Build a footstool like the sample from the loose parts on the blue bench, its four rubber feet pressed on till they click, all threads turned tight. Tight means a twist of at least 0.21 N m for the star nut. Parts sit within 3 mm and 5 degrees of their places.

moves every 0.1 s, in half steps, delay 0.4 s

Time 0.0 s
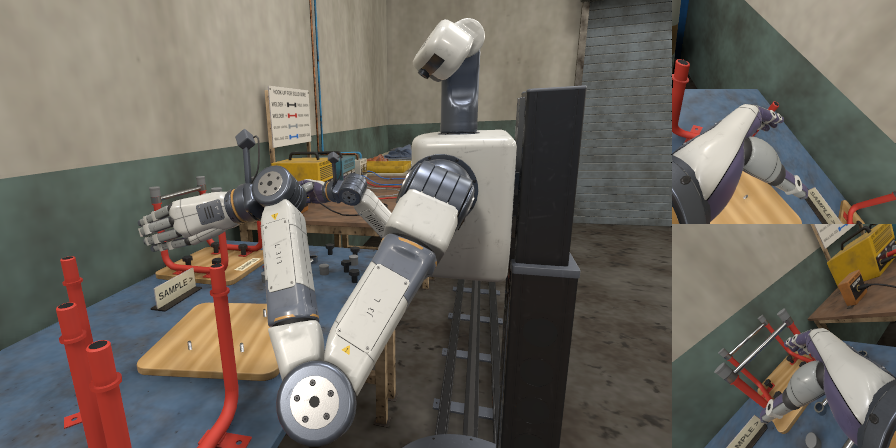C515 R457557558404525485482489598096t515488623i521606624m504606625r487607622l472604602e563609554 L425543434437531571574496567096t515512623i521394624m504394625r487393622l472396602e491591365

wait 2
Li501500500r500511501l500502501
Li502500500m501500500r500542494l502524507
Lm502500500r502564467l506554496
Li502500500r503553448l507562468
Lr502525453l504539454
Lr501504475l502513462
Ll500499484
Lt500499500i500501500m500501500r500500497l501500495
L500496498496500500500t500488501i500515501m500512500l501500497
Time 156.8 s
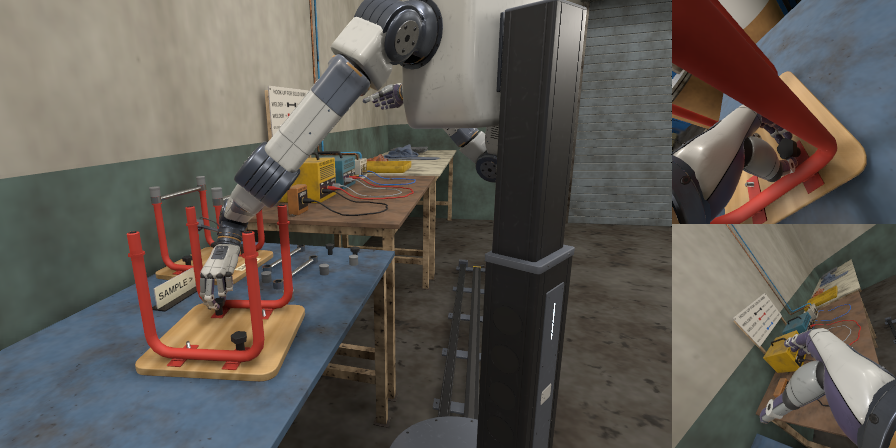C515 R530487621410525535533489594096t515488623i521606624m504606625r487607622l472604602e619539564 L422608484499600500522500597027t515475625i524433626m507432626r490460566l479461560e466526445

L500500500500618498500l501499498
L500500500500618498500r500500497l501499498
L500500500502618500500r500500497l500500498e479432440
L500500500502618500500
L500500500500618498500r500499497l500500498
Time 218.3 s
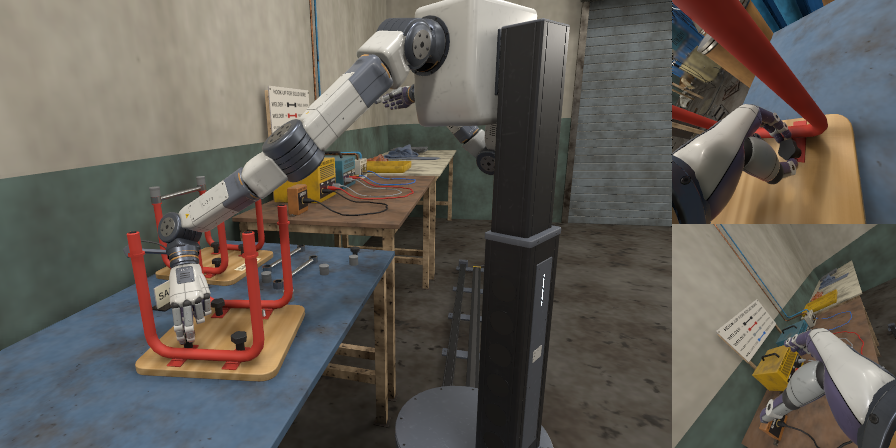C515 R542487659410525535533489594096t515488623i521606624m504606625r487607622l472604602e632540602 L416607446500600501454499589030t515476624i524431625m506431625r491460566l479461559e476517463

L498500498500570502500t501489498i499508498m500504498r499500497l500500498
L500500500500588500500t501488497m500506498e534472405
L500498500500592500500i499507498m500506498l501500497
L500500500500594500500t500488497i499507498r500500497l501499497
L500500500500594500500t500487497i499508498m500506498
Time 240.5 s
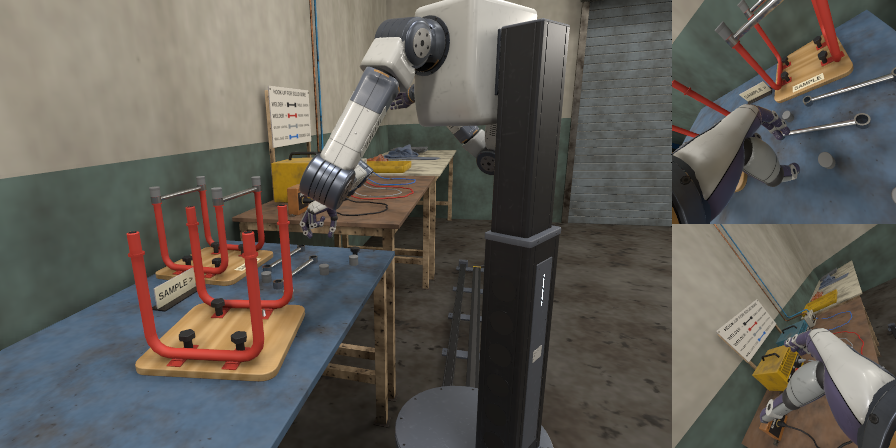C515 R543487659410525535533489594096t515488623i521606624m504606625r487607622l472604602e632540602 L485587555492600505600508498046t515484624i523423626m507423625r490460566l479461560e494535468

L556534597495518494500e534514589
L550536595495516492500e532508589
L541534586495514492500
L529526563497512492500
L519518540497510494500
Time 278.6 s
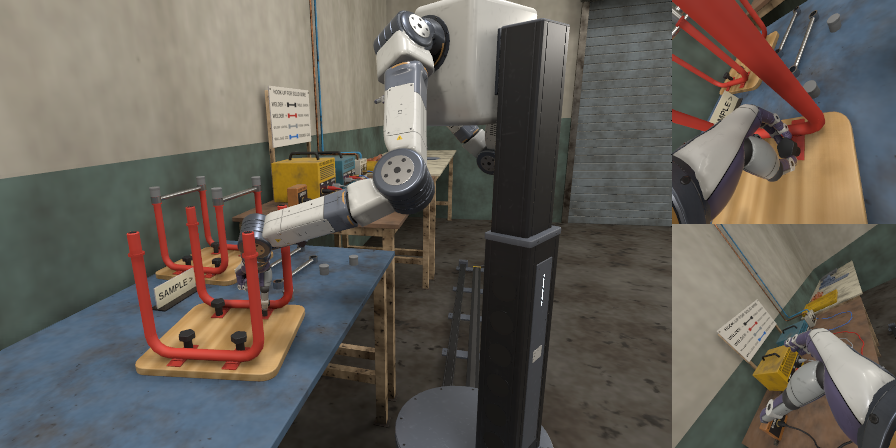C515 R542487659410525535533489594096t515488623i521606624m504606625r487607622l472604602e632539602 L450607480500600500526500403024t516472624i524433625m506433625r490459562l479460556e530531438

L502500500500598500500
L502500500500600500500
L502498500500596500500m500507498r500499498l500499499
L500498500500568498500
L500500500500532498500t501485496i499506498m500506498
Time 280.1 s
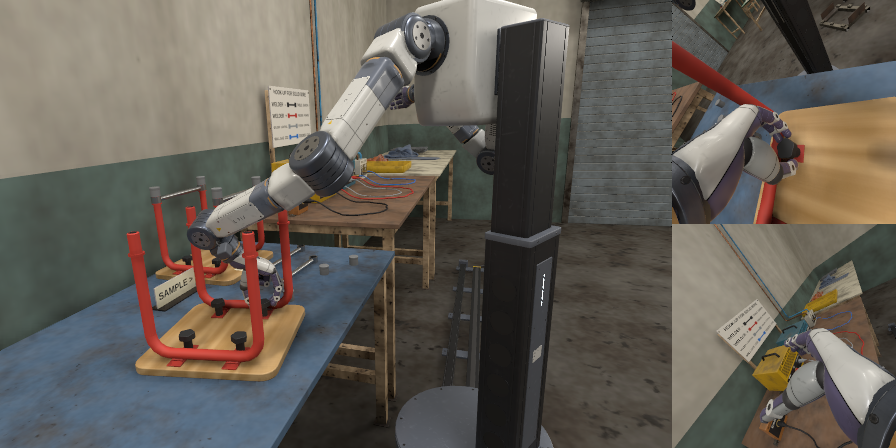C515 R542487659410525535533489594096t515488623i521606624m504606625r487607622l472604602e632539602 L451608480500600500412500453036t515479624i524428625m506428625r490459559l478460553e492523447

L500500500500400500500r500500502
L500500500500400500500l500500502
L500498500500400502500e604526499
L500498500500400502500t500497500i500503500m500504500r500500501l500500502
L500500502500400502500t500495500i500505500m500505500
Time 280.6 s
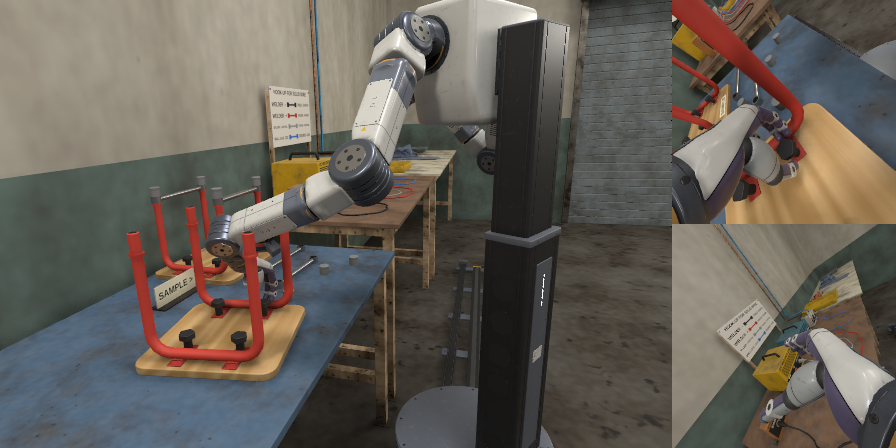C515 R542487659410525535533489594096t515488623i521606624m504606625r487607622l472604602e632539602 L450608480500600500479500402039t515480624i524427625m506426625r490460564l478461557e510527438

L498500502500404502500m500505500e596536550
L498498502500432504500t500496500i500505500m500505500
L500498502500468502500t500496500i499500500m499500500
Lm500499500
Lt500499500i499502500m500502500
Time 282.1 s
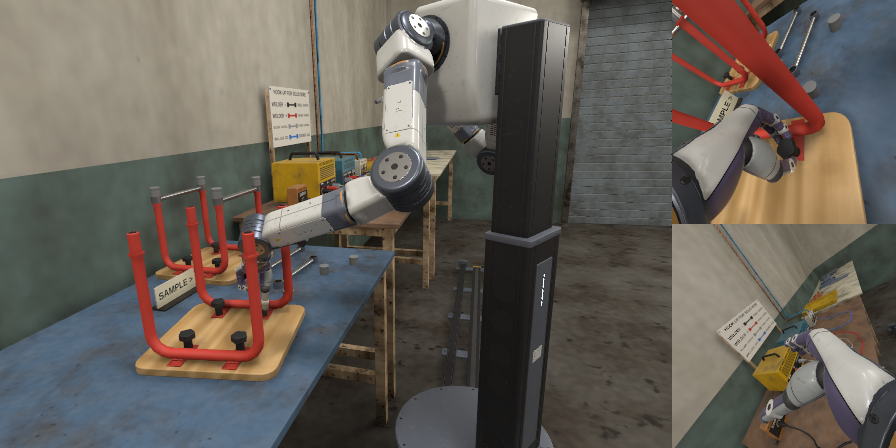C515 R543487659410525535533489594096t515488623i521606624m504606625r487607622l472604602e632539602 L451608480500600500525500403025t516473624i524433625m506433625r491460562l479460556e529530436

L500500500500610500500l500499498
L500500500500610500500
L500500500500608500500r499499499l500499499
L500500500500592498500
L500500500500554498500
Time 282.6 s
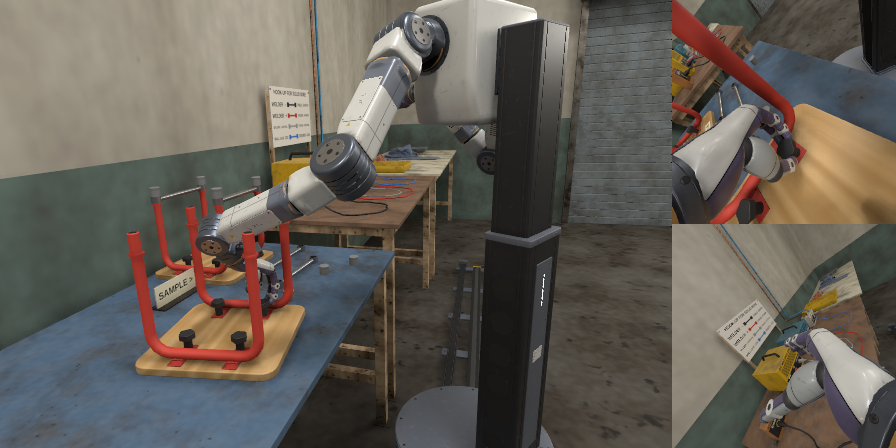C515 R542487659410525535533489594096t515488623i521606624m504606625r487607622l472604602e632539602 L451608480500600500435500424025t515473624i524434625m506434625r491460558l479460553e502524440

L500500500500520500500t500490498i499504499m500504499
L502500500500506500500t500498500i500501500m500501500
L502500500498504500500t500502500i500498500m500498500r501500500
L500500500498504500500t500504500i500496500m500496500
L500500500500490500500t500505500i500494500m500493500r500501502l500501501
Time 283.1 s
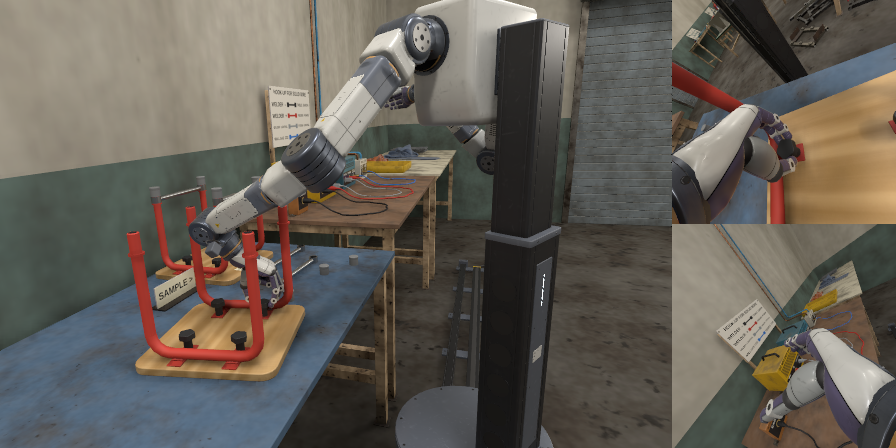C515 R542487659410525535533489594096t515488623i521606624m504606625r487607622l472604602e632539602 L450608480500600501401500485025t515473624i524434625m506434625r490459556l478459551e488521450

L500500500500452500500t500505500l500500503
L502502500500418500500t500503500i500497500m501496500r499501506l500501503
L502500504502402500500t500501500l501502504
L502500502500400502500i500499500m500497500l501502505
L500498500500400502500r500500502
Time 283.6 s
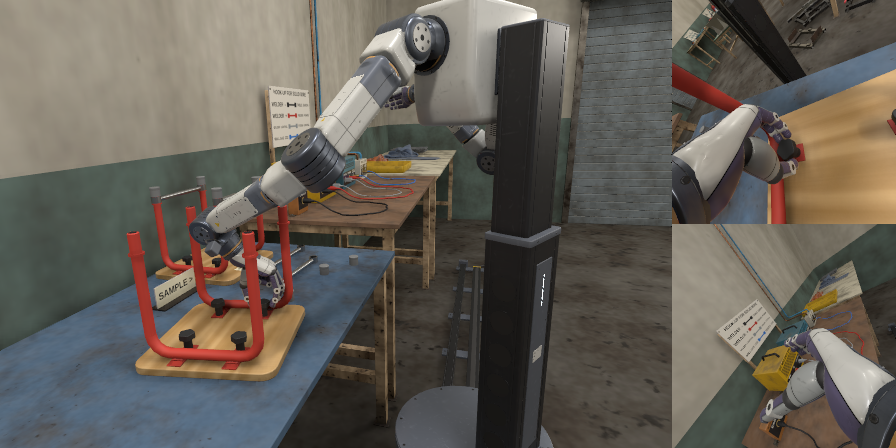C515 R542487659410525535533489594096t515488623i521606624m504606625r487607622l472604602e632539602 L450607480500600500402500482035t515478624i524429625m506429625r491459557l478459552e488521450

L500500500500400502500r500500502l500500503
L500500500502398500500r500500502
L500500500502398500500r500500502
L500500500500400502500
L500500500500400502500t500495500i500505500m500505500e603522495
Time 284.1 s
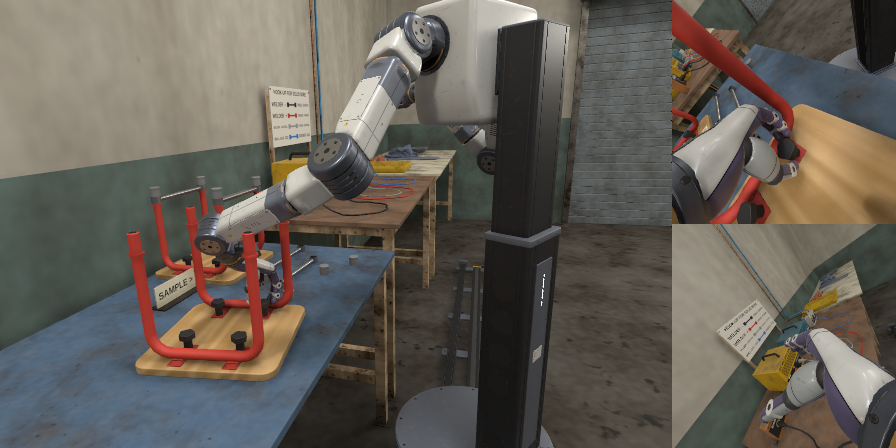C515 R543487659410525535533489594096t515488623i521606624m504606625r487607622l472604602e632539602 L451608480500600500447500415039t515480624i524426625m506426625r490460563l479461558e501524441

L500498500500400502500
L498498500500414502500t500495500i500505500m500505500
L498498502500448502500t500496500i500505500m500505500
L498500502500478502500t500496500i500501500m500505500
L498500500500492502500t500501500m500505500
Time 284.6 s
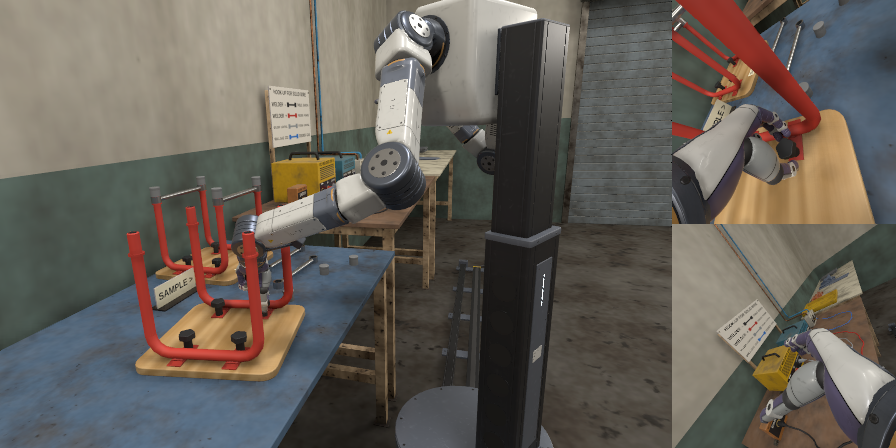C515 R543487659410525535533489594096t515488623i521606624m504606625r487607622l472604602e632539602 L451608480501600500532500405035t515478624i524428625m506428625r490460565l478461559e525528435

L500500500500510502500t501495499i500503499m500502499
L500502500500548500500t501488497i499506499m500504498r500499498l500500498e457486486
L500502498500582500500t501485496i499507498m500505497r500500497l501500497
L500500500500596498500t500488497i499506499
L500500500500598498500t500488497i499507498m500506498r500500497l501499497
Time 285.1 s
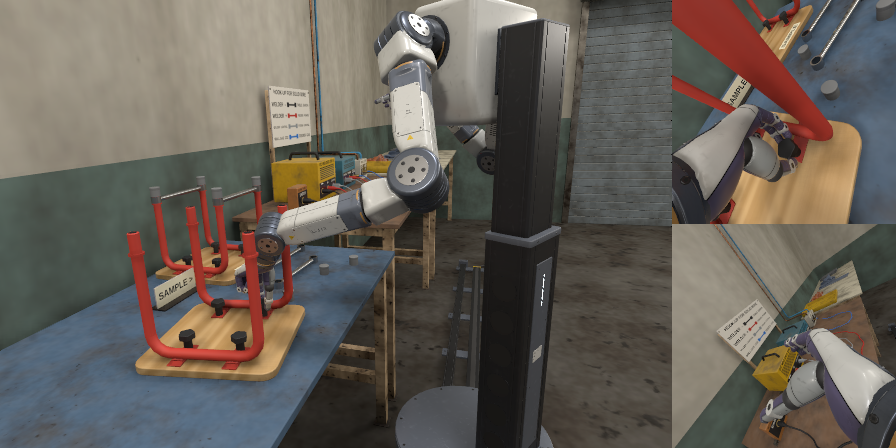C515 R542487659410525535533489594096t515488623i521606624m504606625r487607622l472604602e632539602 L450607480500600500561500421028t515476625i524432626m506433626r490460565l478461559e536531437

L500500500500600500500t500487497r500500497
L500500500500600500500t500486496i499508498l501499498
L500500500500598500500t501485496m500507498r500500497l500500498
L500500500500598498500t501484496l500500498
L500500500500598498500t501483495i499508498r500499497l500500498
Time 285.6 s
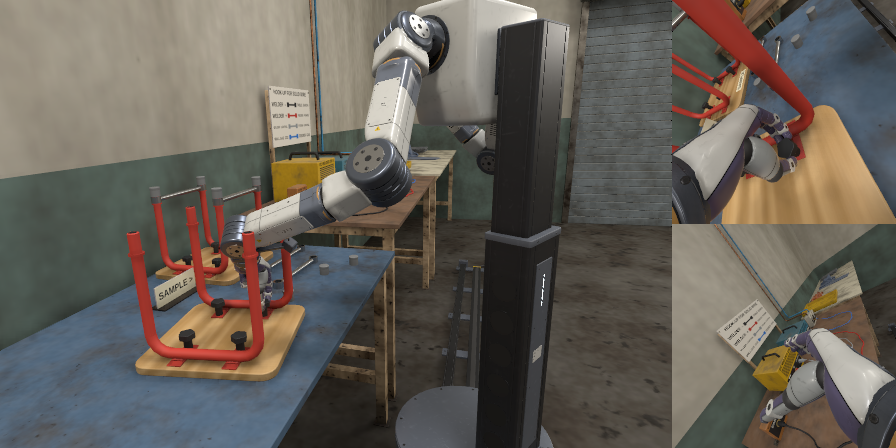C515 R542487659410525535533489594096t515488623i521606624m504606625r487607622l472604602e632539602 L451608480500600500493500400025t515474624i524433625m506433625r490460562l479460556e518527435

L500498500500600500500l500499498
L500498500500600500500
L502500500500584500500
L502500500498548500500m500507497r500499499l500499499
L502500500498520500500t501490498i499505499m500504499
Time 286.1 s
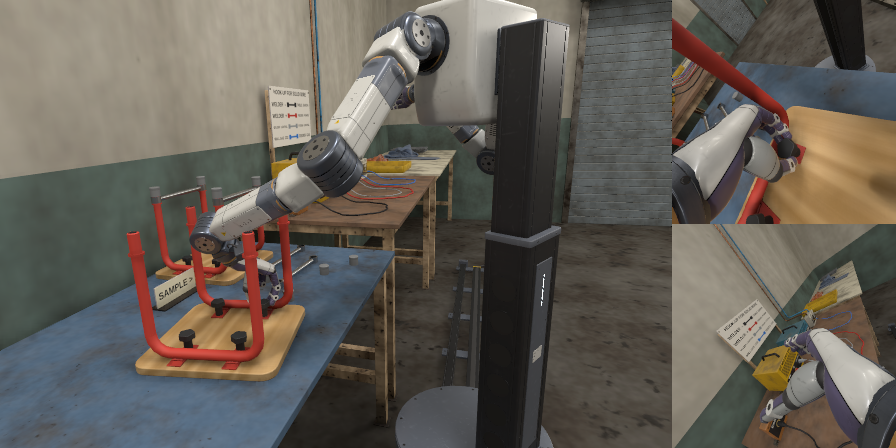C515 R542487659410525535533489594096t515488623i521606624m504606625r487607622l472604602e632539602 L450608480500600501419500441025t515474624i524434625m506434625r490460558l479460553e496523443

L502500500500506500500t500498500i500501500m500501500r500500501l500501500
L502500500500504500500t500502500i500498500m500498500r500501501l500501501
L500502500500504500500t500503500i500496500m500496500
L500502500500488500500t500505500i500494500m500493500r500500501l500500501
L500502500500450500500t500505500r500500502l500500502
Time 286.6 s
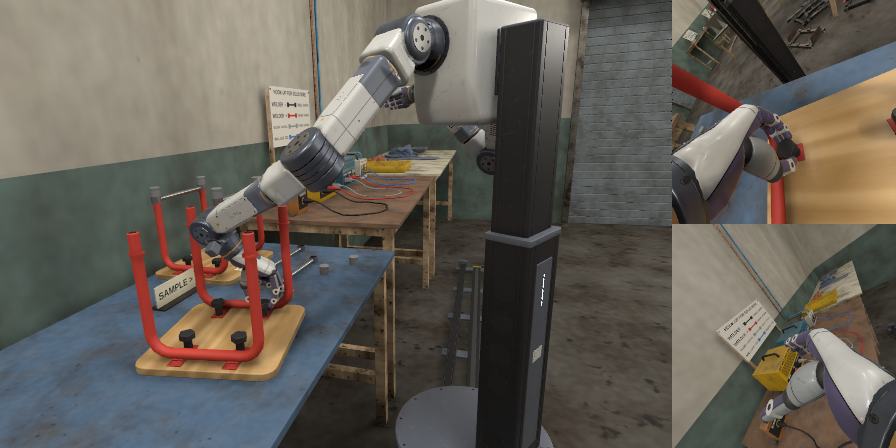C515 R542487659410525535533489594096t515488623i521606624m504606625r487607622l472604602e632539602 L450608480500600500401500487025t515474624i524434625m506434625r490458556l478458551e488521450

L500500500500418500500t500503500i500497500r500499504l501501505
L502500504502402500500i500498500m500497500r500500504
L502500502500400500500i500499500m500497500
L500500500500400502500r500500502l500500502
L500500500500400502500r500500502l500500502
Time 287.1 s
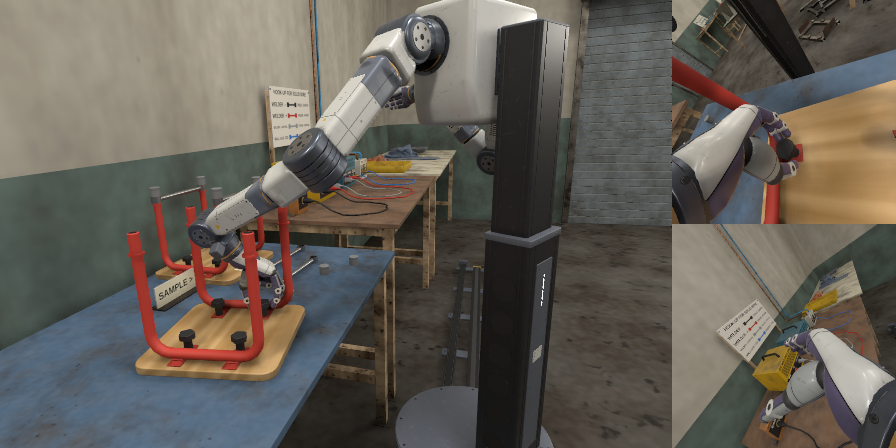C515 R542487659410525535533489594096t515488623i521606624m504606625r487607622l472604602e632539602 L450608480500600500405500468037t515480624i524428625m506429625r490459559l478459553e489521449

L500500500502400502500
L500498500502400502500m500501500r499500502
L500498500500400502500l500500501
L500500500500400500500t500495500i500505500m500505500r500501502
L498500500500400502500m500505500
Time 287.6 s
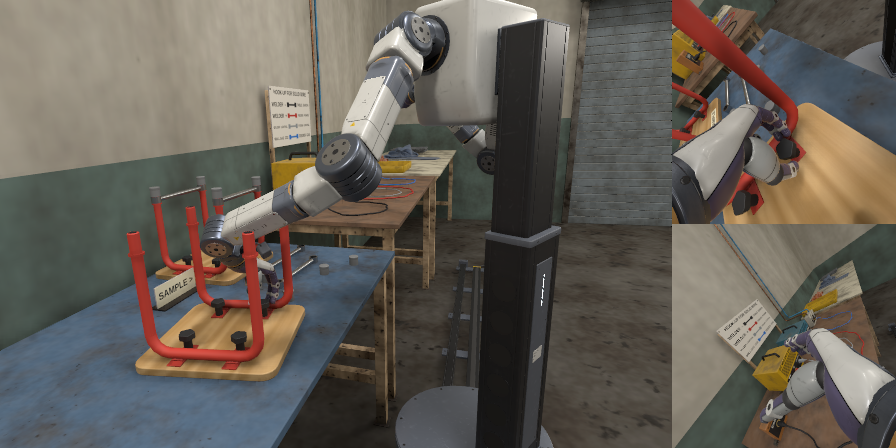C515 R543487659410525535533489594096t515488623i521606624m504606625r487607622l472604602e632539602 L451608480500600500463500407040t515481624i524426625m506425625r490459563l478460558e505524439

L498498500500414502500t500495500i500505500m500505500
L498498502502450502500t500496500i500505500m500505500
L500498502502482502500t500496500i500505500m500505500
Lt500496500i500502500m500500499
Lt500495499i500502499m500502499
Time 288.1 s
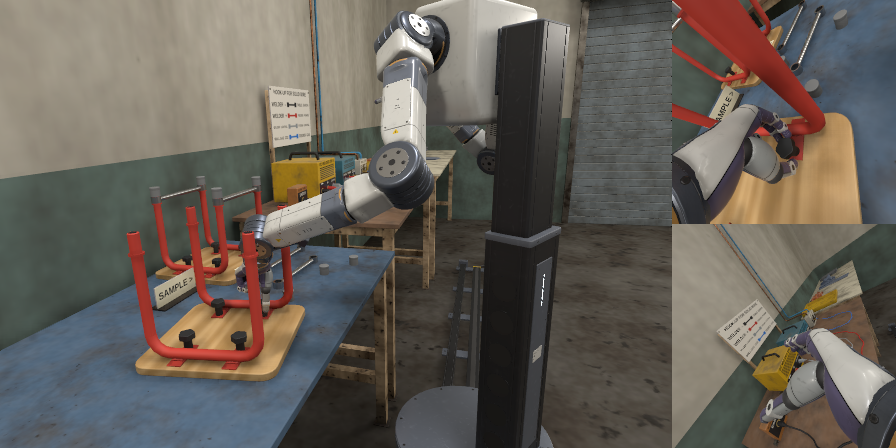C515 R543487659410525535533489594096t515488623i521606624m504606625r487607622l472604602e632539602 L451608480500600499547499412031t515477624i524430625m506430625r490460566l478460559e528528434

Lt501489497i499505498m500505497r500500498l501500498e502506504
Lt502483495i499508498m500509497r500500497e512520523
L498500500l501500497e522536548
Li499509498m500509498r500500497e527544563
Lr500500497l500500498e524544570
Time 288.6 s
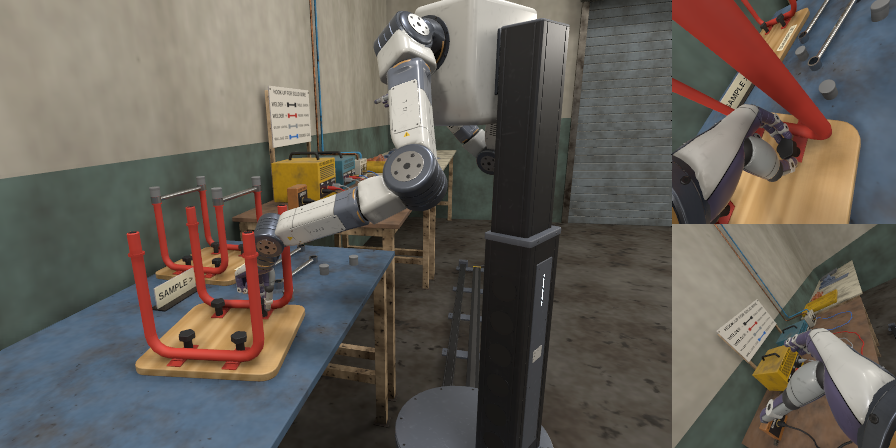C515 R542487659410525535533489594096t515488623i521606624m504606625r487607622l472604602e632539602 L451608480500600500559500419026t515473624i524433625m506432625r490460566l478460559e535530435

L498500500498500500500t501484496r500500497l500500498e518542574
L500500500m499509497r500500497l500500498e511530557
Le506514529
Lr500499497l500499498
hold
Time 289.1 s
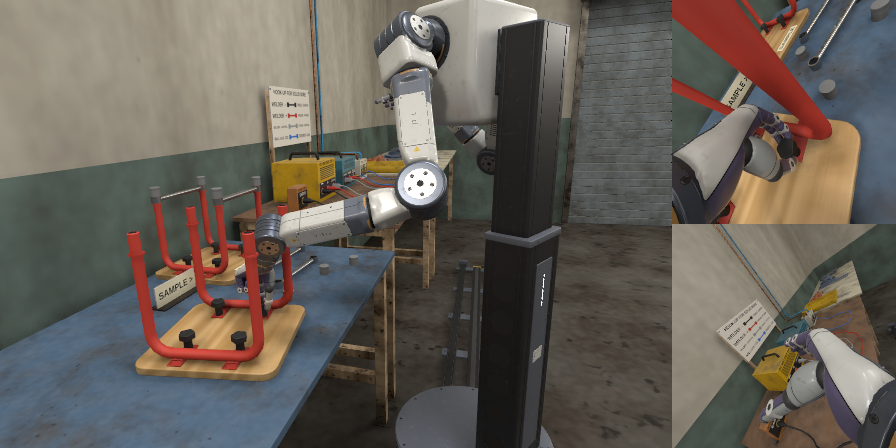C515 R543487659410525535533489594096t515488623i521606624m504606625r487607622l472604602e632539602 L451608480499600500559501419024t516473624i524434625m507433625r490460561l479460556e540538447

hold
Lr499499499l500499498
L500500500500512500500
L500500500500548500500
L500502500500582500500m500508497r500499499
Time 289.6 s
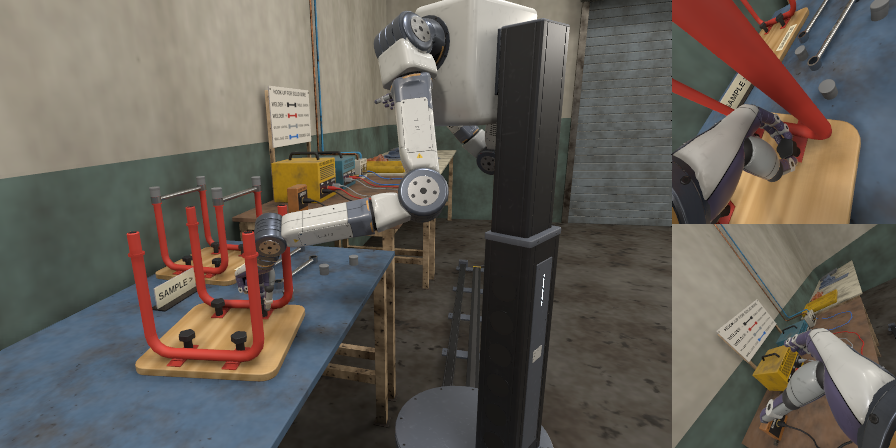C515 R543487659410525535533489594096t515488623i521606624m504606625r487607622l472604602e632539602 L451608480500600500559500419024t516473624i524434625m506433625r491459558l479459553e541542454

L500502500500598498500e401472461
L500500500500600498500
L500500500500602498500
L500500500500600498500
L500500500500600498500
L500500500500600500500
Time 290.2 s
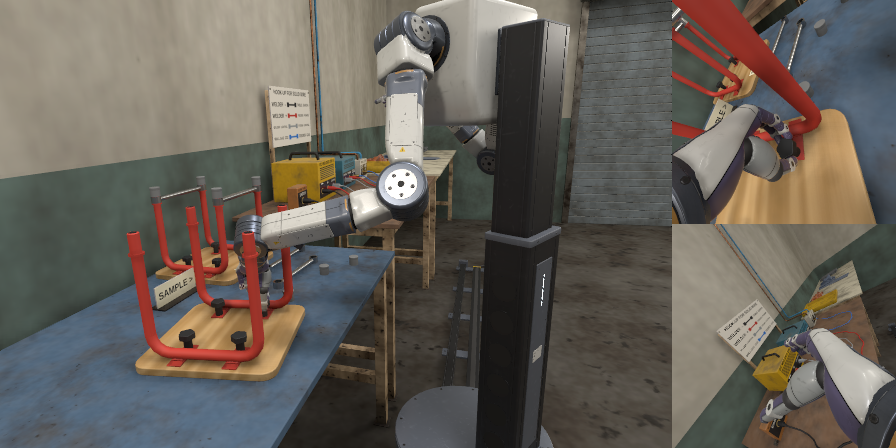C515 R543487659410525535533489594096t515488623i521606624m504606625r487607622l472604602e632539602 L451608480499600500516500401024t516473624i524434625m506433625r490458556l478459551e528537447

L500500500500600500500
L500500500500588498500
L500500500500554498500
L500500500500522500500t500489497i499505498m500505498r500499500
L502500498500506500500t500497500i500501500m500501500r500499500
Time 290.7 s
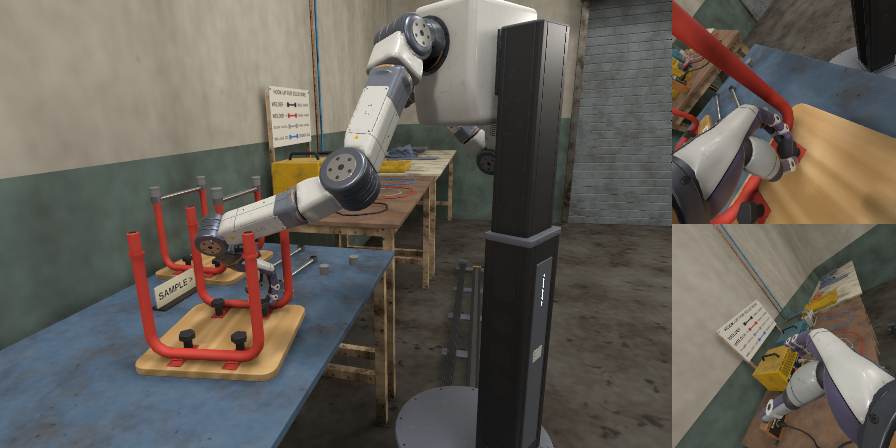C515 R542487659410525535533489594096t515488623i521606624m504606625r487607622l472604602e632540602 L450608480499600500433500426024t516473624i524434625m506434625r490458556l478459551e504530447

L502500500500504500500t500502500i500498500m500498500r500501500
L500500500t500503500i500496500m500496500r500501500
L500500500500490500500t500506500i500493500m500493500r500501501l500500501
L500500500500446500500t500506500r500502503l500500503
L502502500500406500500t500504500r500501506l500501503
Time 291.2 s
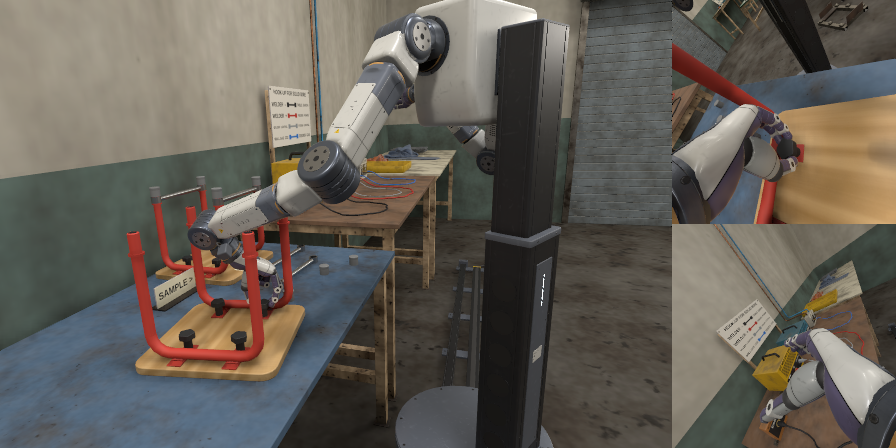C515 R543487659410525535533489594096t515488623i521606624m504606625r487607622l472604602e632540602 L450608480500600500408500460025t516474624i524434625m506433625r490457556l478459551e495527451

L502500500500384500500t500501500m500499500r500500504l501502506e588530476
L500500500500380500500r500500503l500501503
L500500500500380502500t499499500r500500502l500500503
L500500500500380502500r500500502l500500502
L500498500500380502500r500500502e627536521
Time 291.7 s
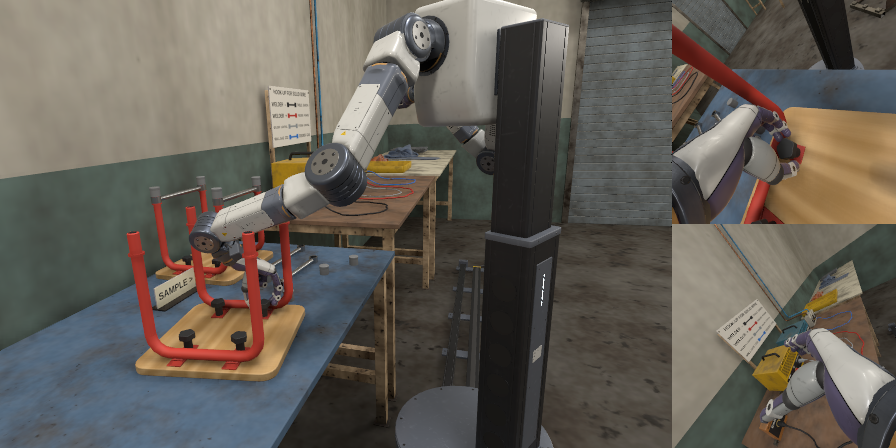C515 R542487659410525535533489594096t515488623i521606624m504606625r487607622l472604602e632540602 L451608480500600500425500433039t516481625i524427625m506426625r490460559l478459553e501529448

L498498500500382502500t500494500i500505500m500505500r500500503l501501502
L500500498500382502500e612528546
L500500500500394502500t500494500i500505500m500505500e594520548
L498498500500432504500t500495500i500505500m500505500e557510533
L498498502500468504500t500495500i500505500m500501500e525502510
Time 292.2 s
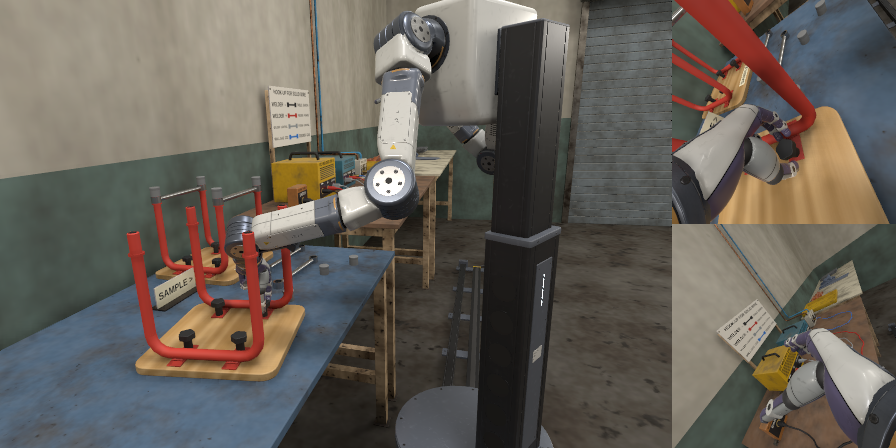C515 R543487659410525535533489594096t515488623i521606624m504606625r487607622l472604602e632539602 L451608480501600499519499402039t515480625i524427625m506426625r490460564l478460558e528537447

L498500500500488502500t500500499i500503500
L498500500500504500500t501492498i499502499m500503498r500500499e492490477
L500500500500548500500t501486496i498505498m500507497r500500497l500500498e453472436
L500500500500592500500l501500497
L498500498500616500500t501486496i499506498r500500497e388456430
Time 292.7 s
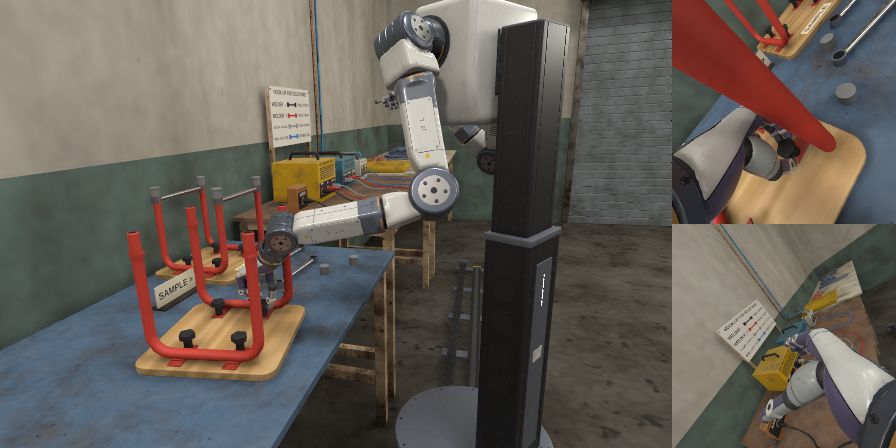C515 R543487659410525535533489594096t515488623i521606624m504606625r487607622l472604602e632539602 L451608480500600500579500439027t515474625i524433626m506431626r490460566l479461559e547542455

L498500500500620500500t501485496i499507498m500507498r500500497l501499497
L498500500502620500500t500483495i499508498m500508498r500500497
L500498502502620498500r500500497l500500498
L500498502500620498500r500500497l500500498
L500498502500620498500t499483495l500500498
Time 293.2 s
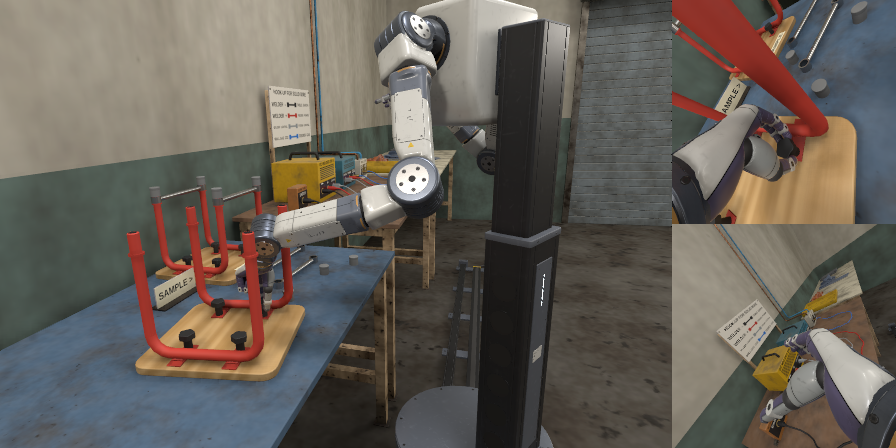C515 R543487659410525535533489594096t515488623i521606624m504606625r487607622l472604602e632539602 L451608480500600499541499409024t516472624i523433625m506432625r490460563l479461557e533535442

L500498500500620498500
L500498500500610498500r499499498l500499498
L500498500500572498500
L500498502500532498500t499488497i500505499m500505499r500499499
Lt500497500i500501500m500502500r501500501l500501501
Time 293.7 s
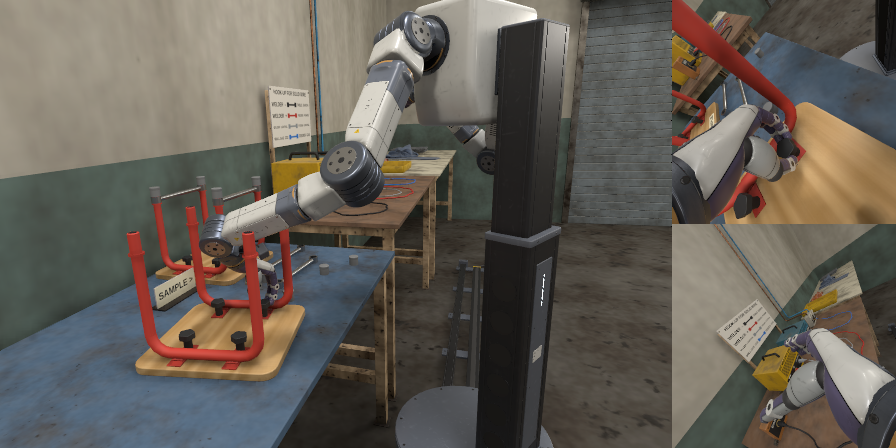C515 R542487659410525535533489594096t515488623i521606624m504606625r487607622l472604602e632539602 L451608480499600500442499419024t516473624i523434625m506433625r491460559l479460553e504527443

L502500502500504500500t500501500i500499500m500499500r501501501l500501501
L502500500500504500500t500503500i499497500m500497500r500501501
L500500500500494500500t500505500i500494500m500494500l500500501
L500500502500452500500t499506500i500494500m500494500r499500503l500500503
L502502502500410500500m500496500r500500504
